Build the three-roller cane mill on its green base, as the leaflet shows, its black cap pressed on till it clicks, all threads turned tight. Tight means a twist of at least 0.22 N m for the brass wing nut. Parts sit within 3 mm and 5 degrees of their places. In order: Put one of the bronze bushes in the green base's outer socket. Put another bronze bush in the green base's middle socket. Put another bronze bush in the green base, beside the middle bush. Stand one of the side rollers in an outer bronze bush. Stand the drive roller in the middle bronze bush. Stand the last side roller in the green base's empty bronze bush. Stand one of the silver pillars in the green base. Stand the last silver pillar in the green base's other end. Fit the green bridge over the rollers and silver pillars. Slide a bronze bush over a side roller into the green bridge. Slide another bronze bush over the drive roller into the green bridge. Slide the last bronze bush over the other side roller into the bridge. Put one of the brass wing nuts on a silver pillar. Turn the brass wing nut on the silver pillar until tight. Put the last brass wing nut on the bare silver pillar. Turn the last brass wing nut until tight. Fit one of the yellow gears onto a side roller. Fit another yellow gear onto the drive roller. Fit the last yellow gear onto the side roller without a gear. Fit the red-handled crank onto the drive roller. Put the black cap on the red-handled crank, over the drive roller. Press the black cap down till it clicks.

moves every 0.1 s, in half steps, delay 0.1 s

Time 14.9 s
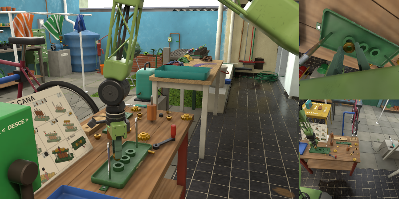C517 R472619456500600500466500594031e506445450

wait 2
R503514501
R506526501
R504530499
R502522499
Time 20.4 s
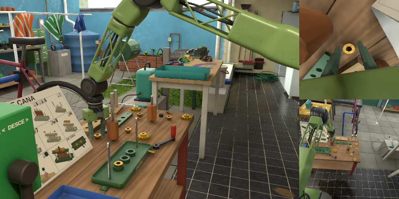C517 R441632524500600500424500436048e503475495

R500500500500500500460
R500500500500500500460
R500500500500500500460
hold
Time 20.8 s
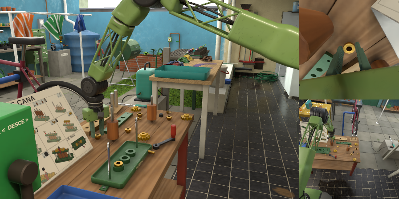C517 R441632524500600500424500436031e503475495

hold
hold
hold
R500484500
R500464500
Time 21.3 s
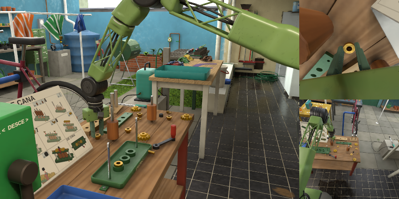C517 R441631524500600499424500436031e503474494

R500432500
R500408500
R502392496
R508392490
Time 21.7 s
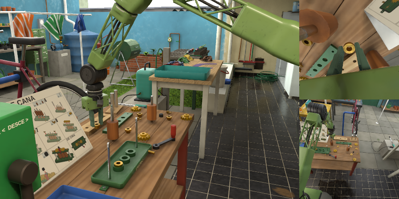C517 R441612524500600500424500436031e509461491

R515400478
R525412465500502500500
R534436446500504500500
R542464434501506497500
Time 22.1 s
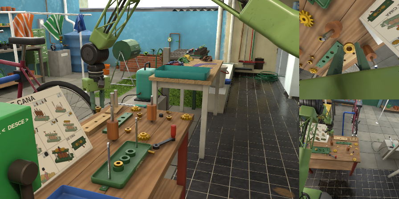C517 R447594516499600500423499437031e517444484

R550494424501508497500
R553516417500510500500
R555536416500510500500
R553546417499508498500
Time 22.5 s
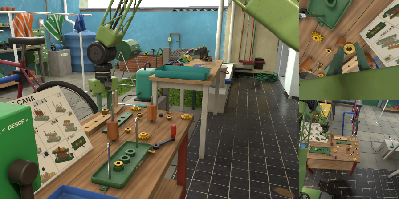C517 R458596499500600501418500442031e519437475

R553552417499508498500
R552552420500508500500
R552552420500506500500
R552550423497506499500
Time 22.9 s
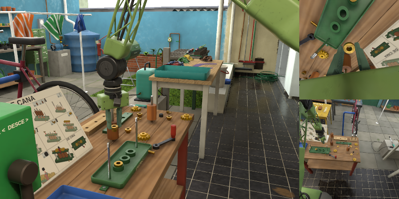C517 R469608481500600501415500447031e514439467

R546546431497506499500
R537540444500506500500
R522534464
R511528483
